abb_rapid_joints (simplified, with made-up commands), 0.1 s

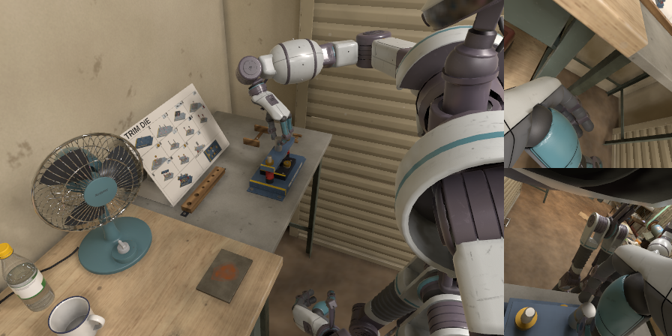R joints 68 70 -65 106 115 -103 -111, 458 -390 1030, -4 2 -100, -85 53 4, 21, tips 21 37 153, 34 78 154, 9 78 155. L joints -16 49 -38 126 35 -23 78, 221 25 778, -20 -90 -39, -87 -2 49, 40, tips 21 -27 153, 30 -88 155, 6 -88 154. Torso joints 552. Base. Camera 211 596 1695, 26 -74 -62, -95 -31 -4
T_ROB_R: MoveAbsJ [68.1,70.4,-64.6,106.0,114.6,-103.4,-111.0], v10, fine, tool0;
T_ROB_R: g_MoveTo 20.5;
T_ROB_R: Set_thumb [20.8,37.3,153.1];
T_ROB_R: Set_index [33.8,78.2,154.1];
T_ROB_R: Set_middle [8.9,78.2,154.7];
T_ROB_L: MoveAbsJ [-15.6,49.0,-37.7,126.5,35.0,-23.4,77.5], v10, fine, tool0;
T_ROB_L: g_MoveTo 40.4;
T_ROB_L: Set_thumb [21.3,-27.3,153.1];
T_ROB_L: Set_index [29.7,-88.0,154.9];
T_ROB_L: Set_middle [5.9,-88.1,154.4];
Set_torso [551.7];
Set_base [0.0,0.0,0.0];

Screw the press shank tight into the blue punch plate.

T_ROB_R: MoveAbsJ [65.3,75.0,-62.8,107.2,118.3,-92.2,-99.5], v200, fine, tool0;
T_ROB_R: g_MoveTo 3.0;
T_ROB_R: Set_thumb [22.9,52.0,148.4];
T_ROB_R: Set_index [32.8,73.1,152.5];
T_ROB_R: Set_middle [8.8,71.2,151.1];
T_ROB_L: MoveAbsJ [-15.7,49.0,-37.7,126.6,34.8,-23.5,77.5], v10, fine, tool0;
T_ROB_L: Set_thumb [20.7,-27.1,153.1];
Set_base [0.1,-0.1,0.0];
